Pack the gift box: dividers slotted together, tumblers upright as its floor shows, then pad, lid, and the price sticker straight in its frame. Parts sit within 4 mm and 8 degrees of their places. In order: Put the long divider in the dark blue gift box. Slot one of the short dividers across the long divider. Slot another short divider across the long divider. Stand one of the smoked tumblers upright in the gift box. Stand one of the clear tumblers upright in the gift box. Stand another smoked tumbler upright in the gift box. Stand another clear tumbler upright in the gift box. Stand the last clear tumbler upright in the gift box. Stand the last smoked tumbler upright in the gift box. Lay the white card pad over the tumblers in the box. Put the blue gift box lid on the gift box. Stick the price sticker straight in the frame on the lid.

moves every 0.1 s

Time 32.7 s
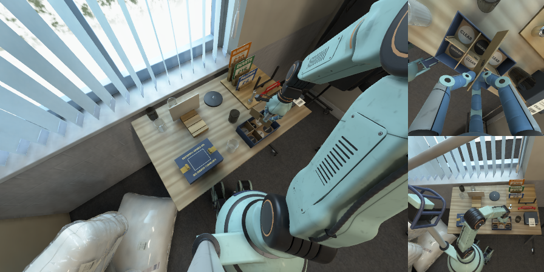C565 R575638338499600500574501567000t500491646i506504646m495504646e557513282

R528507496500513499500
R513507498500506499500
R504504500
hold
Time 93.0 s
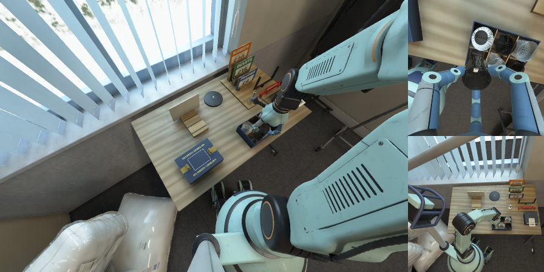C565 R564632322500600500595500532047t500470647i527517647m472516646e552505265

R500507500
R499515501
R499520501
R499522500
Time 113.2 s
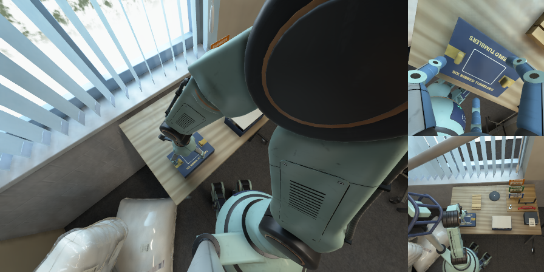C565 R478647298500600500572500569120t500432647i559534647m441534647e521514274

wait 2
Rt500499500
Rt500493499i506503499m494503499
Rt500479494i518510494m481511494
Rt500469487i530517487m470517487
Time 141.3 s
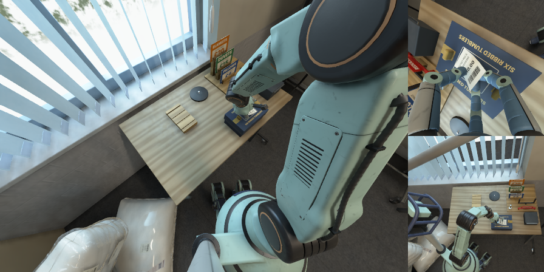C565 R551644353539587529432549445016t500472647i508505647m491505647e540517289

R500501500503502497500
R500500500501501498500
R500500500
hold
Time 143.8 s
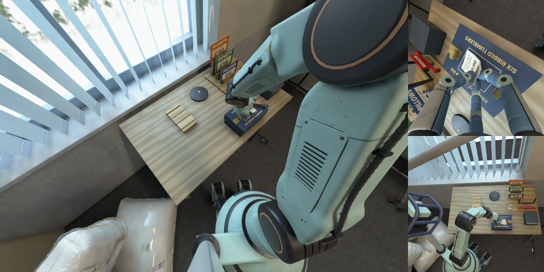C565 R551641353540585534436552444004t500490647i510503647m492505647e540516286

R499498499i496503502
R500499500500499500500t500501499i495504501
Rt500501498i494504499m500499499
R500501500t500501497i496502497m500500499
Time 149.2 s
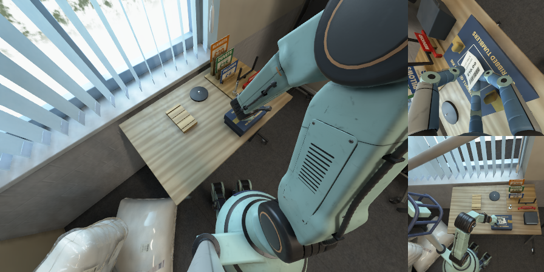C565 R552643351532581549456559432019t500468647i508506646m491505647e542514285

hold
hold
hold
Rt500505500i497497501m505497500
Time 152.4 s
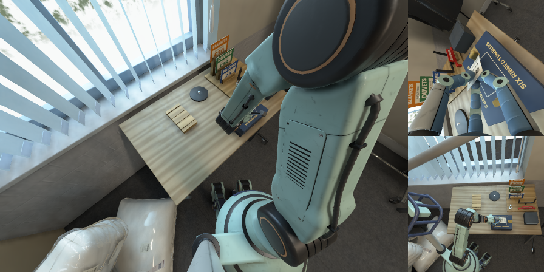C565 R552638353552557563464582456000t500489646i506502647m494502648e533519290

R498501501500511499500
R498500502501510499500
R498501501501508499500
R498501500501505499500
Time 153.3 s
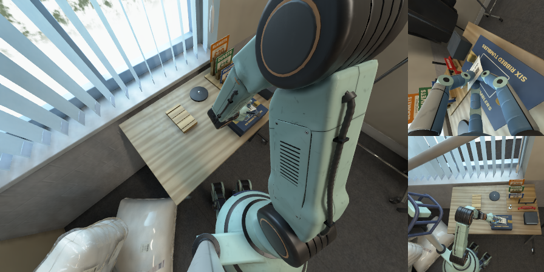C565 R551638353562556555459583462000t500489646i506502647m494502648e530522292

R500504500499500501500
R500508499497500501500
R499509499496500502500
R499508499495500505500
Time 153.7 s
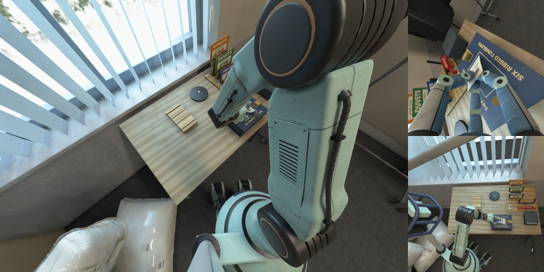C565 R551641353560560553456580459000t500489646i506502647m494502648e530523293

R499506499493500507500
R499504499491500509500
R500502499490500510500
R501501500491500510500
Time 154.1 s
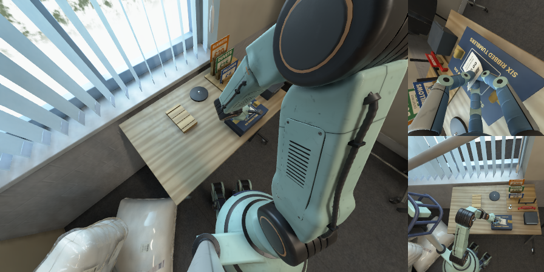C565 R551643352551574544447567449000t500489646i506502647m494502648e534520290

R501500501491500511500
R501500502491500511500
R501500502491500510500
R501500501491500510500
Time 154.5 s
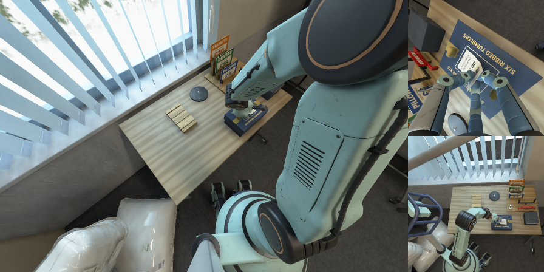C565 R551643352539586533438551441000t500489646i506502647m494502648e539517287

R502500501490500510500
R502500501490500510500
R502500502491500510500
R501500502491500511500
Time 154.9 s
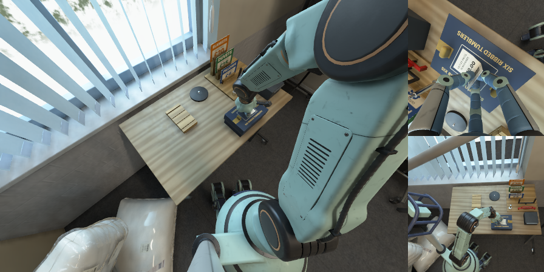C565 R551643353525595521431532435000t500489646i506502647m494502648e543516287

R502500501491500511500
R502500501491500510500
R501501501493500508500
R501501501495500506500
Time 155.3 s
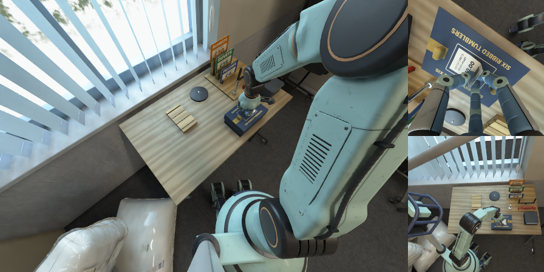C565 R552644353512599510428515433000t500489646i506502647m494502648e547517289

hold
hold
hold
hold
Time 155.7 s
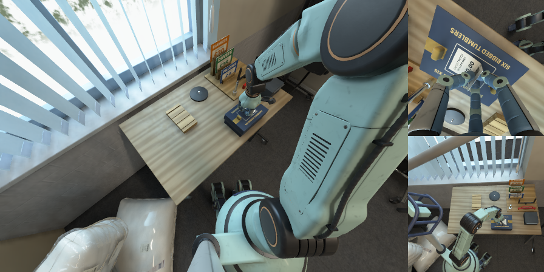C565 R552644353510599509428513432000t500489646i506502647m494502648e547517290

hold
R500500500497500503500
R501500501494500507500
R501500502492501509500
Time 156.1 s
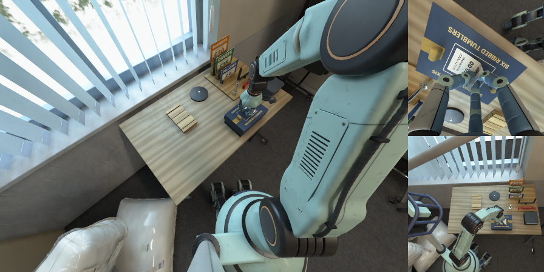C565 R552644353506600504427507432000t500489646i506502647m494502648e549518291

R501500502492501509500
R501500502492500509500
R502500503492500509500
R502501502492500509500
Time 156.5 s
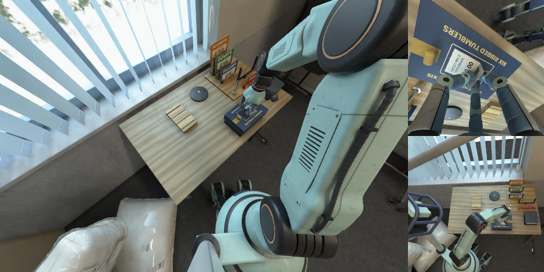C565 R552644354491599490427487433000t500489646i506502647m495502648e552522296

R502501502493500509500
R501501502495500507500
R501501501496500504500
R500501501498500502500
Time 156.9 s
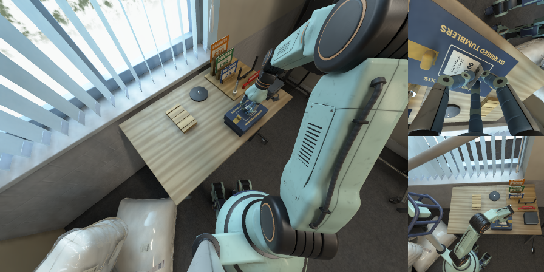C565 R553644354482597483429475434000t500489646i506502647m495502648e555526300

hold
hold
hold
hold
R500501500
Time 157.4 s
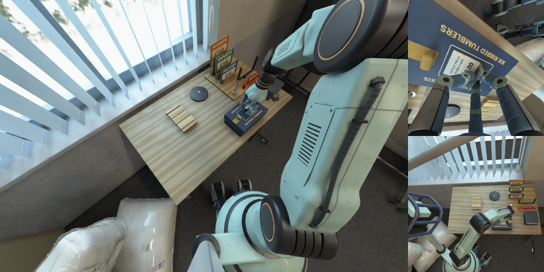C565 R553644354482597483429475434000t500489646i506502647m495502648e555526301

R500503500
R499504500
R499503500
R500502500
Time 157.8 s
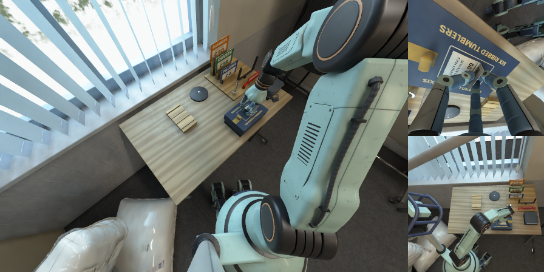C565 R553645354482597483429475434000t500489646i506502647m495502648e555527301

R500503500
Rt500505498
R499503500
hold
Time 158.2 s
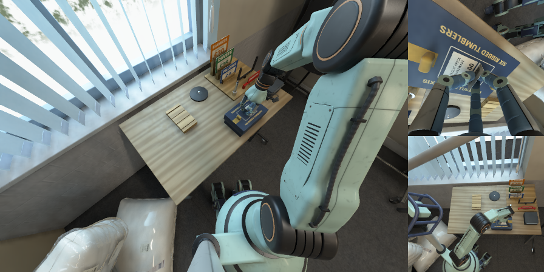C565 R553646354482597483429475434000t500490646i506502647m495502648e555527301

hold
hold
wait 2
Rt500503499i501502500m499502500
hold
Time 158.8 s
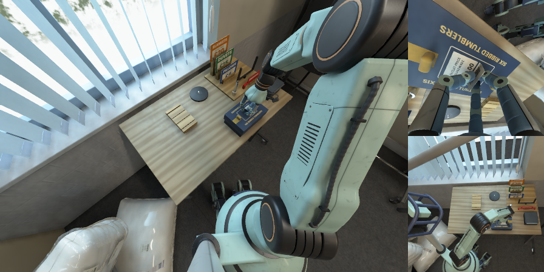C565 R553646354482597483429475434000t500491646i506504647m494504648e555527301

Rm499501500
Ri502500500m498501500
Ri503499500
Ri503498500m498500500
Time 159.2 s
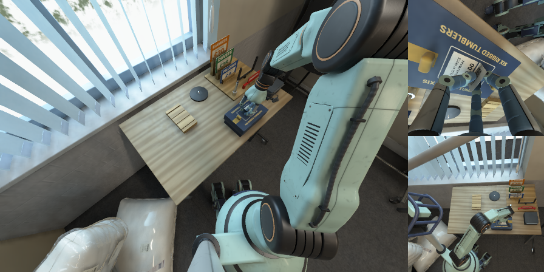C565 R553646354482597483429475434002t500492645i507506647m492505648e555527301

Ri503498500m498500500
Ri503498500m497500500
Rm497499500
hold
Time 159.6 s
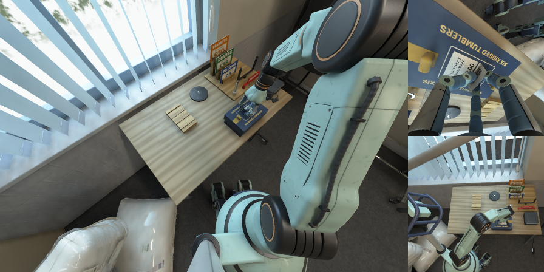C565 R553646354482597483429475434004t500492645i508506647m490505648e555527301

hold
Ri508502500m494505500
Ri508501500m495506500
Ri508501500m495506500
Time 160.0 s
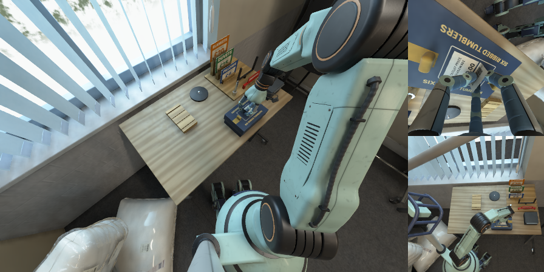C565 R553646354482597483429475434009t500493645i510507646m485509648e555527301

Ri509500499m494504499
Ri509499499m493503499
Ri510498499m492503499
hold
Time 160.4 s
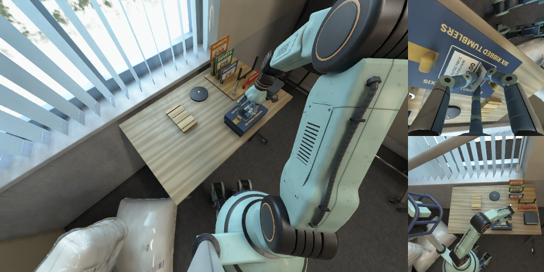C565 R553646354482597483429475434016t500493644i513508644m478513647e555527301

hold
hold
hold
hold
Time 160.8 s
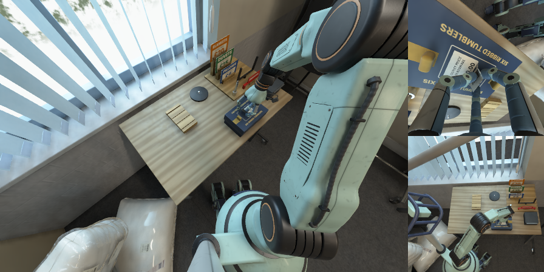C565 R553646354482597483429475434019t500493645i516507644m476514647e555527301

hold
hold
hold
Ri512511504m489506501
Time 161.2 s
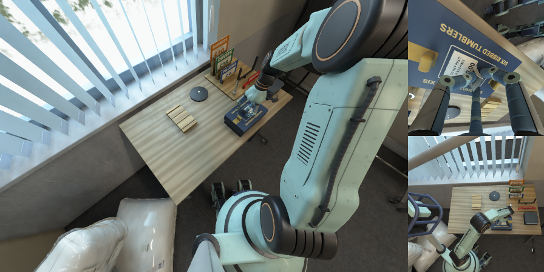C565 R553646354482597483429475434020t500493645i518507644m476514647e555527301

Ri512514505
Ri511515504m489506500
Ri511509501m490506499
Ri510503499m490506499
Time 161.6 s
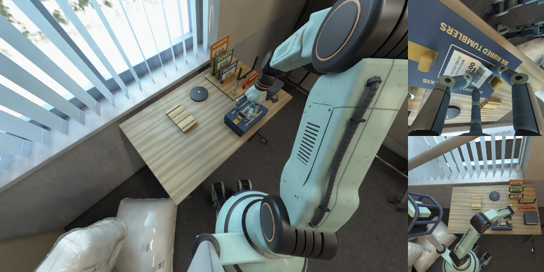C565 R553646354482597483429475434043t500494644i531522649m462522647e555527302

Ri510502498
Ri510503498
Ri508503499
R500499500t500484502i490493499m514492500
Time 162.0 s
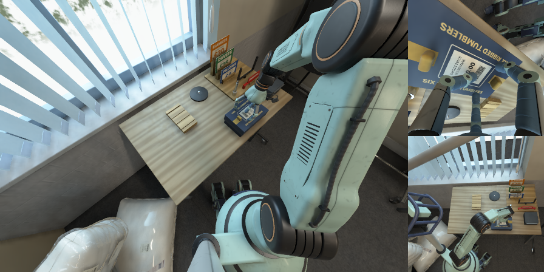C565 R553646354482597483429475434054t500493645i542525647m457525647e555527302

R500493498t500469501
R499486496501500498500t500468501i488493500
R498486495506500493500t500478500
R497489496511500487500t500497500
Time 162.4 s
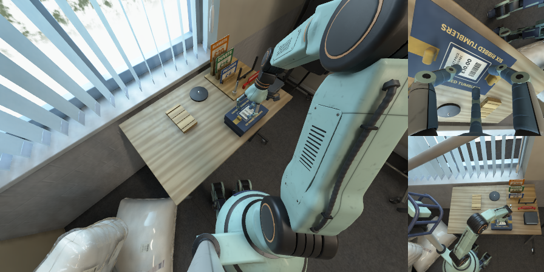C565 R552641352489599489427485433056t500460646i529517647m470517647e553523297

R496494495514501484500t500505501
R496497496515501482500
R496498496515500482500
R496498496516500482500
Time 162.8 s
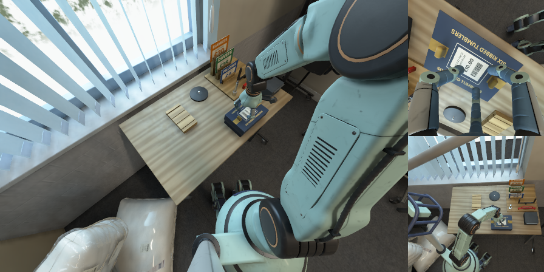C565 R551640351515598512427519434051t500466647i529517647m471517647e547515286

R496499496516500482500
R496499497516500483500
R497499498515501484500
R497498499513501486500
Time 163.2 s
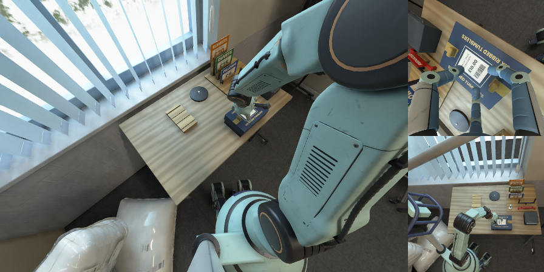C565 R550639350538587532435550442051t500467647i529517647m471517647e541513283

R498498500510500490500
R499499500506500494500
hold
hold
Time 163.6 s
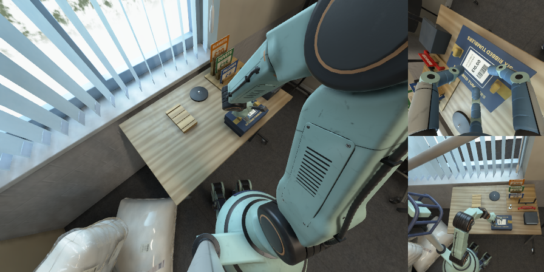C565 R550639350544581539439559447051t500467647i529517647m471517647e538514284

hold
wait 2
R507502506501500499500t500512500i489494500m510494500
R514504512502500498500t500513500
R517505515502499498500t500513500i489494500m511494500
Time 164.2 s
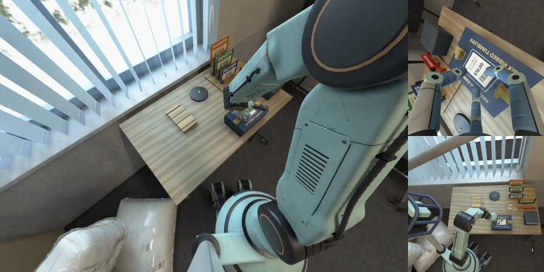C565 R553639353545580540440560447036t500475647i522513647m477513647e539515286

R516506515502499498500i495497500
R515508513502500498500t500505500i495497500m505497500
R512510510502500498500t500502499i498499499m501499499
R508510508t500506498i493496497m507496497
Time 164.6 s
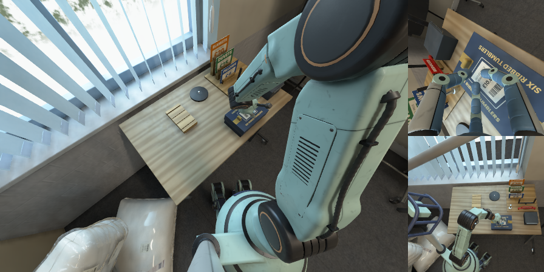C565 R559643359547577542442563449020t500483647i516509647m484509647e540519291

R505508505501500499500t500501500i498499500m503499500
R503506502t500504499i495497498m505497498
R500506500t500507497i491495496m508495496
R498504498t500499501i501500501m499500501
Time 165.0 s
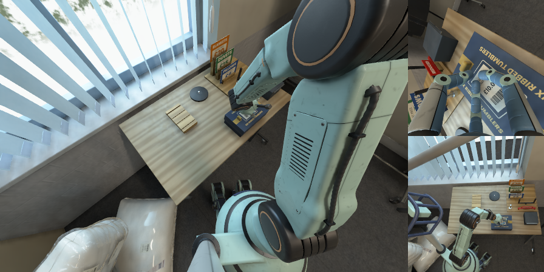C565 R561646360548577543443564449012t500486646i512507645m488507645e540521294

R496501496
R492499493499500501500t500495502i506504503
R489500490498500502500i506504503m495505503
R487501489497500503500i505505503
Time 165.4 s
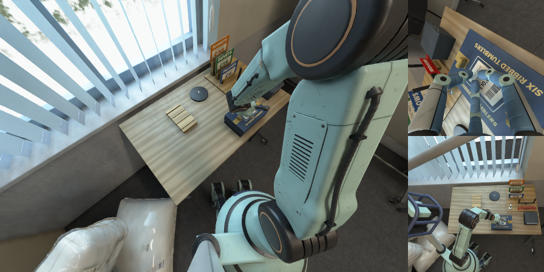C565 R557646357547578542442563448012t500484647i512505646m488505645e539520293

R487501489496500504500i504505502m496505502
R489501490496500505500i504506502m496506503
R491502491497500504500i503507502m496507503
R493502494497500503500
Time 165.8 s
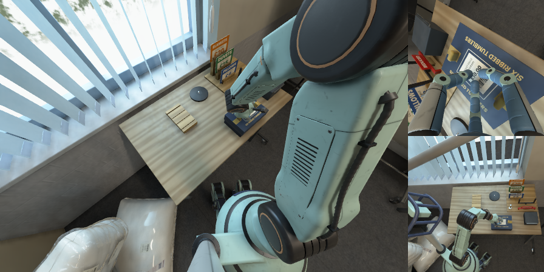C565 R553646353543582538439557446014t500484646i514505646m486505646e539518290

R495502496i503507502m497508502
R497503497i503508502
R498502497499500501500i502508502m497509502
R498498498m497509503
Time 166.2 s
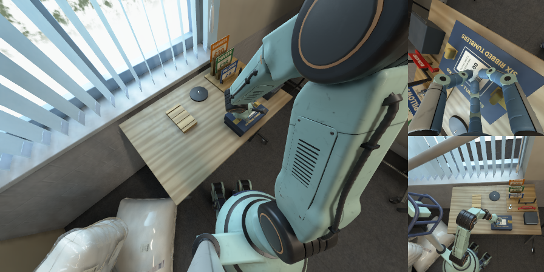C565 R551646352541583537438555445015t500484646i514506646m486506646e539518289

R498494499i502508503m497509503
R499489499i502506502
R499487499501500499500i500500501m499503501
R499491499i498496499m502496499
